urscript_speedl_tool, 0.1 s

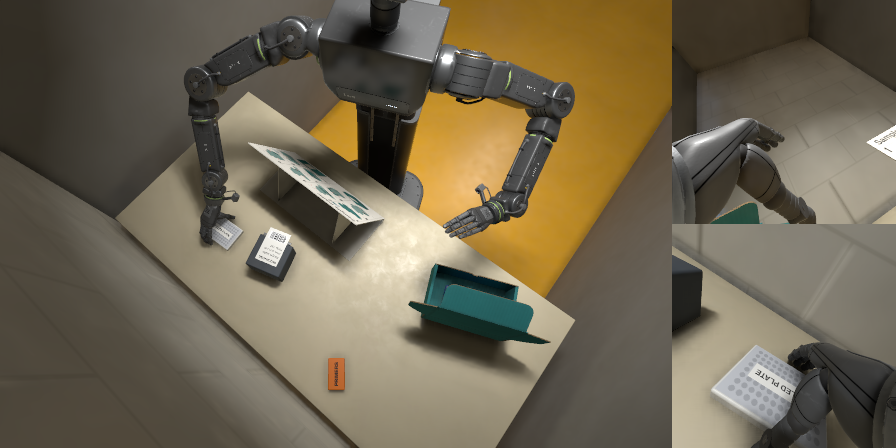R -470 1252 447, 16 97 -20, -58 -7 -81, 81, tips 12 -20 99, 18 98 99, 3 98 100, -11 99 97, -23 92 83. L 240 984 344, -86 34 -38, 26 93 25, 81, tips 12 10 103, 18 -88 105, 3 -89 106, -10 -90 103, -24 -88 86. Base. Camera 1264, -5 94 35, 100 6 0

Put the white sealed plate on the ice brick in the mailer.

speedl(in_tool([0.000, 0.000, 0.000, 0.00, 0.00, 0.00]), a=5) # right
rq_move(0) # right
set_thumb([0.000, 0.010, 0.005]) # right
set_index([0.000, -0.035, 0.006]) # right
set_middle([0.000, -0.031, 0.002]) # right
set_ring([0.000, -0.027, 0.006]) # right
set_little([0.003, -0.032, 0.017]) # right
speedl(in_tool([0.000, 0.000, 0.000, 0.00, 0.00, 0.00]), a=5) # left
rq_move(0) # left
set_thumb([0.000, 0.000, 0.000]) # left
set_index([0.000, 0.000, 0.000]) # left
set_middle([0.000, 0.000, 0.000]) # left
set_ring([0.000, 0.000, 0.000]) # left
set_little([0.000, 0.000, 0.000]) # left
set_base([0.000, 0.000, 0.00])
